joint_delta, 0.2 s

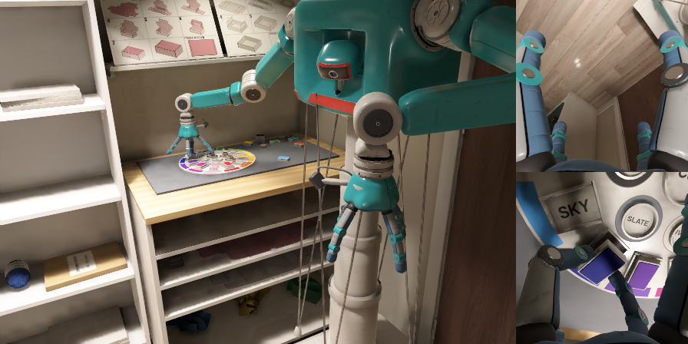R joints 12 43 20 50 35 -82 -99, 323 -682 48, 0 0 -100, 46 89 0, 26, tips 0 -20 123, 90 0 114, 0 19 123, -93 0 111. L joints 19 77 -35 116 -107 80 -51, 344 423 198, 0 0 -100, 0 -100 0, 126, tips 0 73 123, 73 0 123, 0 -73 123, -73 0 123. Torso joints 618. Base. Camera 753 869 550, -40 -85 -35, -90 44 -4

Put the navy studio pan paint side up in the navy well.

R502498499488499510496485t500502499i500500500m500498499r500500499
